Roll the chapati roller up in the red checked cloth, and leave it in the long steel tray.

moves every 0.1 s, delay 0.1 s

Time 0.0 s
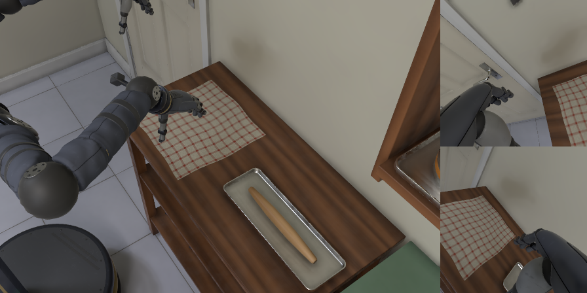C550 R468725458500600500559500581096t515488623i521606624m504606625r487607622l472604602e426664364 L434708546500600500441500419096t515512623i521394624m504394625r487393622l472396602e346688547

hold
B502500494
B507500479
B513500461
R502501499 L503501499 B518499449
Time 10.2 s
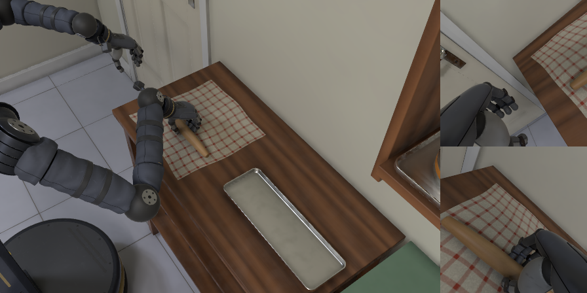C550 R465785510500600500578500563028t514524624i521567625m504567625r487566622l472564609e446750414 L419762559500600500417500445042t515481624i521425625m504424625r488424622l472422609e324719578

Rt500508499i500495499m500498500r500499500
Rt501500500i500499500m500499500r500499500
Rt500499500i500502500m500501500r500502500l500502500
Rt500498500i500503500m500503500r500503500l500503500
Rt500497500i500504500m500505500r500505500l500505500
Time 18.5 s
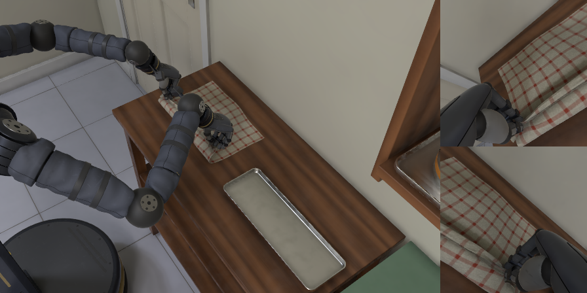C550 R490780491490599493581513558000t514538625i521549625m505546626r487547622l472549609e451740404 L452780542489599492419487443000t515462625i521451625m503454625r488453622l472451609e360727554

Lt502478492i498512495m501504498
Lt501484494i499510496m501503498
Rt504528488i498484493m499493496l500501500 L501511502t501487496i499508497m501502499l500499500
R502513500t502518493i499492497m499500498r500505500l499505500 L502511503t501493497i501502499m501496500r499495500l499495501
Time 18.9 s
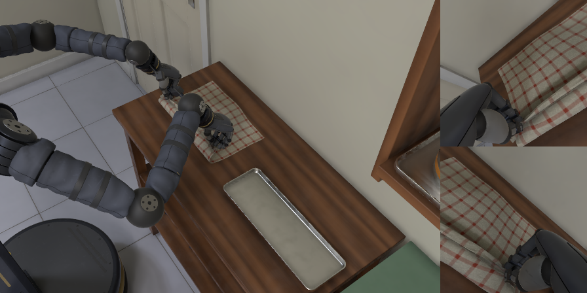C550 R490780491489599493581513557000t514538625i521549625m505546625r487547622l472549609e452740404 L452780542489599492419487443000t515462625i521450625m504454625r488453622l472451609e360727554

R503513501t501501498i500506500m499511501r500509500l499510500 L502510503t500502499i500491501m500489501r500491500l499488501
R504512501t501492500i500513501m500515501r500512500l500515500 L503510503t500507499i500487500m500485500r500487500l500486500
R504512501t501489500i500514500m501511499r501508500 L503510504t500508500i500485500m500486501r501492499l500491500
R503511501t500487502i500512499m500509499r500508500 L502509502t499510501i500489499m500492500r500492500l501494499
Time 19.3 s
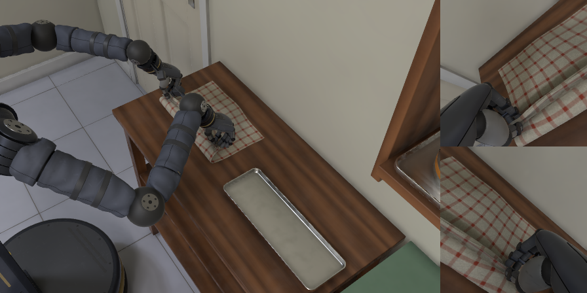C550 R492780492489599493581513557007t515537623i522559626m504559625r487559622l472563609e452740405 L453781543489599492419486443009t516464623i521441626m504440625r488441622l472438609e360727554

R501506501t500488502i499504499m500505500l501503500 L501505502t499509501i500495499r500495500l501496500
R501492501t500491502m500503501r500504500 L502496502t499507501
R500479502500500499500 L502484502i500501500e501489504
R492473503503500497500t500500501 L499475502t500499500e499485507
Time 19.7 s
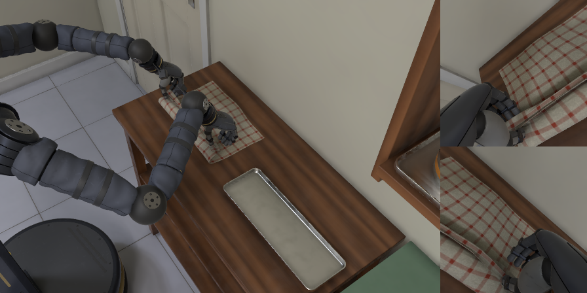C550 R492777492489599492581513557023t515525625i521564625m504564626r488564622l473566609e453738406 L454778544488599492419486443022t515474625i521436625m504436626r488437622l473434609e361725554

R480479504505500493500t500504500 L493474504500500499500t500497500
R468490506507500489500 L485481506501500498500t500496500
R460497508509500487500t500504500 L477487510502501497500
R457501508509500487500t500502500 L471490513502501497500
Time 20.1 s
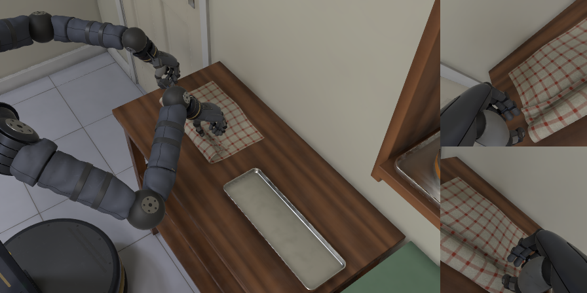C550 R481771495504600502582496558019t515529625i521564625m504564626r488564622l473566609e450740400 L448769546491599494419489443019t515470625i521436626m504436626r488436622l473434609e355722561

R456501508509500486500 L467491515502501497500
R456501508510500486500e488516495 L466491514502501497500
R457501508510499487500 L466492514502501497500e465497522
R460503509510499487500 L467492514502501498500
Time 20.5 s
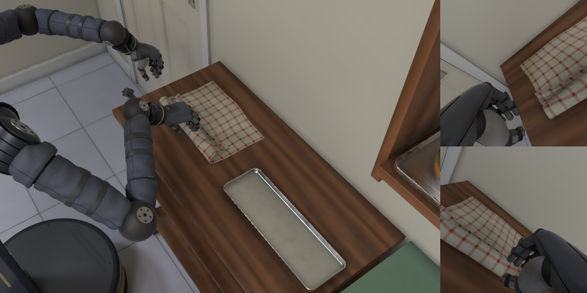C550 R463771499523596517578471556019t515530625i521563625m504564626r488564622l473566609e445747398 L434765553496600497417495444018t515470625i521436626m504436626r488436622l473434609e340722571

R464507511509500486500 L467492515501501498500
R472514515509501486500 L467491515501501497500
R480517516508500489500 L470492513502501498500
R490511510504500494500 L483496507
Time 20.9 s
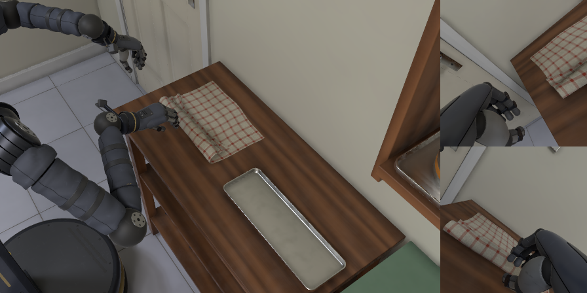C550 R451775505540587529571450550019t515530625i521563625m504564626r488564622l473566609e436758401 L420762559500600500417500445018t515470625i521436626m504436626r488436622l473434609e325721577

R498504503501500498500 L496499501500500500500
hold
L501500500
Rt501501500i500502501
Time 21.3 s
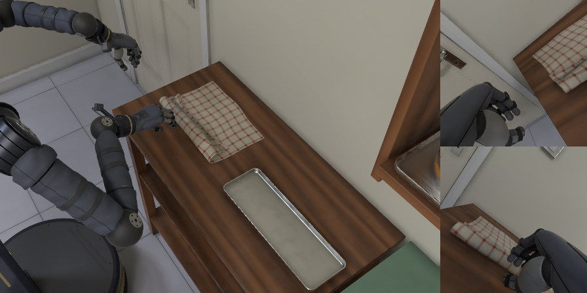C550 R450776506542586530570449550019t515530625i521563625m504564626r488564622l473566609e435759402 L419762559500600500417500445018t515470625i521436626m504436626r488436622l473434609e324721578

Rt520510498i501512502m500508502r500502500
Rt542526489i503547496m499527505r499516503l497507500
Rt548543473i505565482m500568493r497545499l493522498
Rt531554460i505562472m500578477r495569482l489541489
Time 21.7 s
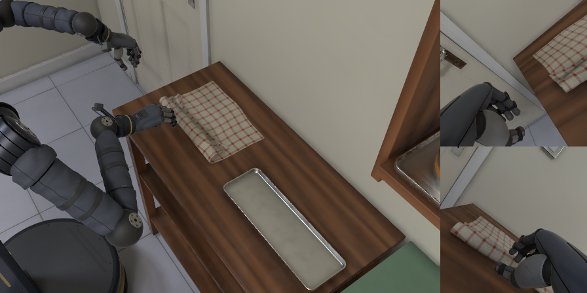C550 R450776506542586530570449550033t555552616i524606623m503594631r487582625l470574609e436759402 L419762559500600500417500445018t515470625i521436626m504436626r488436622l473434609e324721577

Rt499553458i503534478m501557474r496562473l490543482
Rt488534472i501514488l493532481
Rt488514489i500506493m500508491l499515488
Rt494503499r500504496l500507493
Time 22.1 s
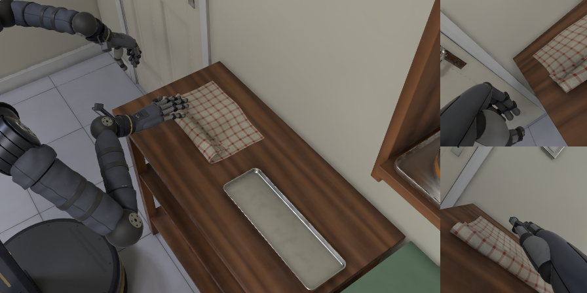C550 R450776506542586530570449550028t559602575i527640601m504650606r483642600l460617592e436759402 L419761559500600500417500445018t515470625i521436626m504436626r488436622l473434609e324721578

Rt521489498l501503497
Rt526486497i500501499m500501499l500504496
Rt525486496
Rt522484494
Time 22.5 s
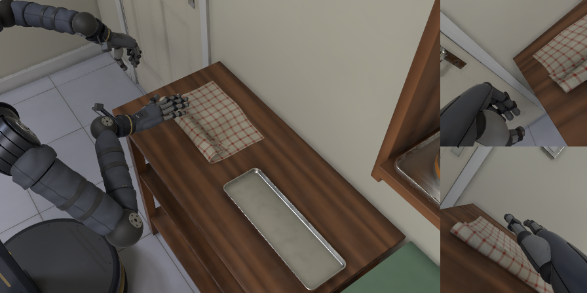C550 R450776506542586530570449550042t580591572i526644596m504653602r483645597l460623586e436759401 L419762559500600500417500445018t515470625i521436626m504436626r488436622l473434609e324721577

Rt520482493
Rt519481493
Rt517479492
Rt515478492
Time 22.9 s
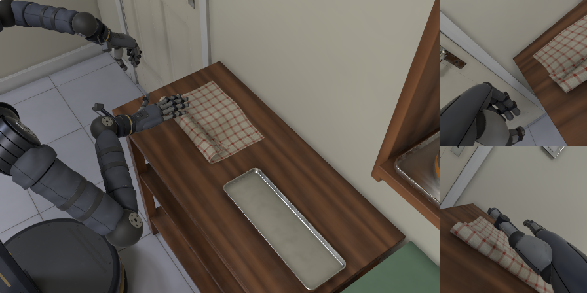C550 R450776506542586530570449550063t603570564i526644597m504653602r483645597l460623585e436759401 L419762559500600500417500445018t515470625i521436626m504436626r488436622l473434609e324721577

Rt513477490
Rt512476490
Rt510476488
Rt507475487
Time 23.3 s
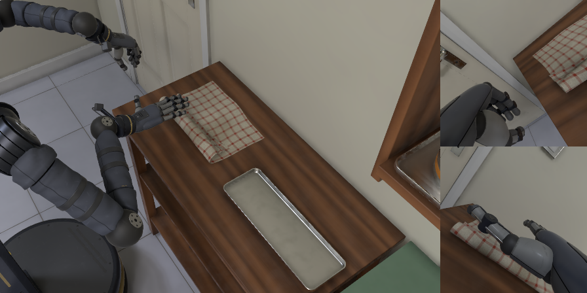C550 R450776506542586530570449550092t619542552i526644597m504653602r483645597l460623585e436759401 L419762559500600500417500445018t515470625i521436626m504436626r488436622l473434609e324721577

Rt504474487
R501505501t502473487
R503521503500501500500t500475487e496504500
R505536504500502500500t500483489e493507502
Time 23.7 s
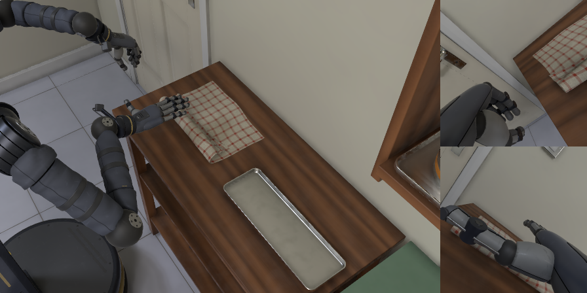C550 R451780506542586529570449549096t623510536i526644597m504653602r483645597l460623585e435760402 L419761559500600500417500445018t515470625i521436626m504436626r488436622l473434609e324721577

R506541505500503500500t499490495e490509503
R504538504e490510504
R503531503e492507502
R504522503e495505503
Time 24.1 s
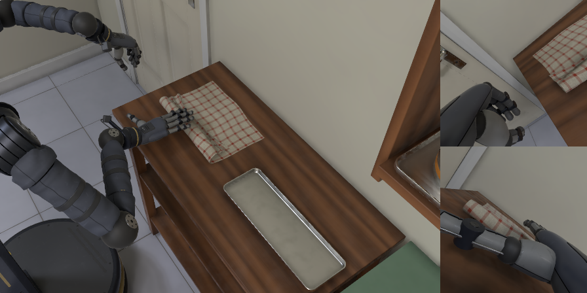C550 R453796508543586528571449548096t622502532i526644597m504653602r483645597l460623585e431763403 L419762559500600500417500445018t515470625i521436626m504436626r488436622l473434609e324721578

R513512509e501501507
R522505514e506498512
R526503517e507497515
R527504517500500501500e507497515
